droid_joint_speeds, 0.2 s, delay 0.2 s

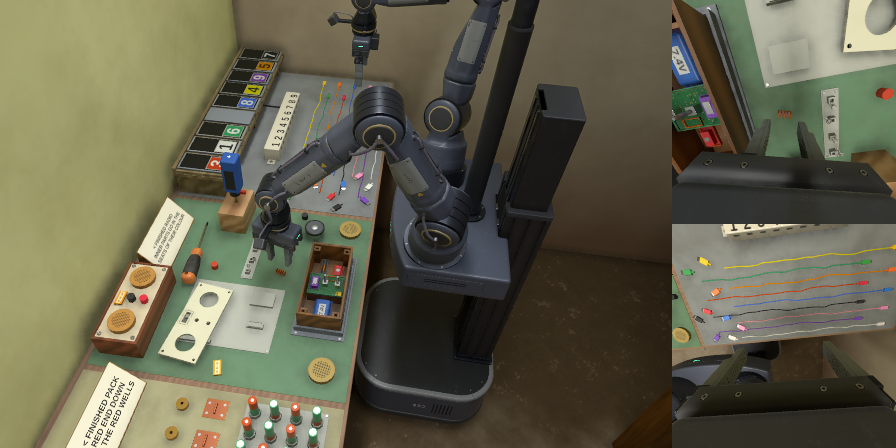R joints 21 -8 17 106 -18 81 -1, 323 -307 1092, 0 0 -100, 0 -100 0, 110. L joints -12 30 -23 107 -13 44 77, 440 262 886, 0 0 -100, 97 -25 0, 38. Torso joints 495. Base. Camera 177 1069 1890, 10 -68 -72, -99 -17 2

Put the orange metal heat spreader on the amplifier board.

[0.00, 0.00, 0.00, 0.00, 0.00, 0.00, 0.00, 0.00, 0.00, 0.00, 0.00, 0.00, 0.00, 0.00, 0.00, 0.66, 0.000, 0.000, 0.000, 0.00]
